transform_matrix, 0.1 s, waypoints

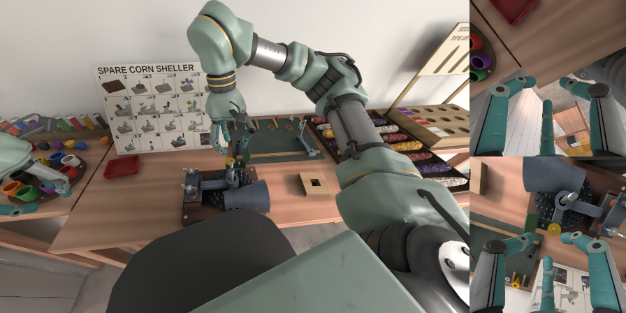R 403 -141 143, -12 -7 -99, 49 87 -12, 47, tips 0 -33 147, 28 16 147, -26 15 147. L 395 268 148, 1 0 -100, -27 -96 -1, 45, tips 0 30 146, 27 -15 147, -26 -16 146. Base. Head -22 47. Camera 99 -28 438, 63 -26 -73, -37 -93 0
right matrix: -0.867 0.486 -0.115 0.403 0.495 0.866 -0.071 -0.141 0.065 -0.119 -0.991 0.143; gripper: 0.047; thumb: 0.000 -0.033 0.147; index: 0.028 0.016 0.147; middle: -0.026 0.015 0.147
left matrix: 0.963 -0.270 0.008 0.395 -0.270 -0.963 0.003 0.268 0.006 -0.005 -1.000 0.148; gripper: 0.045; thumb: 0.000 0.030 0.146; index: 0.027 -0.015 0.147; middle: -0.026 -0.016 0.146
base: 0.000 0.000 0.000
head: -0.384 0.821

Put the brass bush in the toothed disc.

right matrix: -0.866 0.485 -0.122 0.443 0.496 0.865 -0.074 -0.201 0.070 -0.124 -0.990 0.143; thumb: 0.000 -0.032 0.147; index: 0.027 0.016 0.147; middle: -0.026 0.015 0.146
left matrix: 0.963 -0.270 0.007 0.395 -0.270 -0.963 0.005 0.267 0.006 -0.007 -1.000 0.148; gripper: 0.046; thumb: 0.000 0.031 0.146; middle: -0.027 -0.017 0.146
head: -0.381 0.821
